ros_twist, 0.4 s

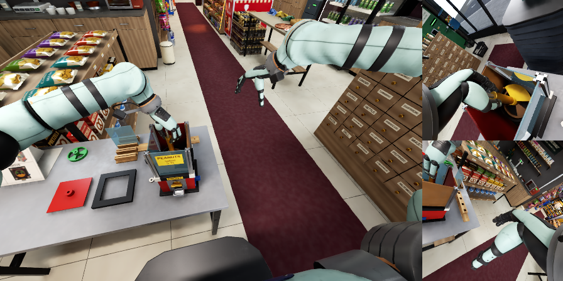R 510 -233 381, 0 0 -100, 87 50 0, 81, tips 13 -10 103, 18 89 104, 3 90 105. L 476 47 274, 6 13 -99, 45 88 15, 13, tips 10 -26 104, 18 -51 105, 4 -53 106. Base. Head -12 45. Camera 109 -18 667, 64 -15 -76, -21 -98 1

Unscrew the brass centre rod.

right_twist: {linear: {x: -0.001, y: 0.000, z: 0.001}, angular: {x: 0.00, y: 0.00, z: 0.00}}
right_gripper: {position: 0.081}
right_thumb: {thumb_x: 0.000, thumb_y: 0.000, thumb_z: 0.000}
right_index: {index_x: 0.000, index_y: 0.000, index_z: 0.000}
right_middle: {middle_x: 0.000, middle_y: 0.000, middle_z: 0.000}
left_twist: {linear: {x: 0.001, y: -0.001, z: 0.001}, angular: {x: 0.00, y: -0.02, z: 2.04}}
left_gripper: {position: 0.000}
left_thumb: {thumb_x: 0.008, thumb_y: -0.016, thumb_z: -0.011}
left_index: {index_x: 0.001, index_y: 0.010, index_z: -0.007}
left_middle: {middle_x: -0.001, middle_y: 0.011, middle_z: -0.008}
cmd_vel: {linear: {x: 0.000, y: 0.000}, angular: {z: 0.000}}
head: {pan: 0.00, tilt: 0.00}
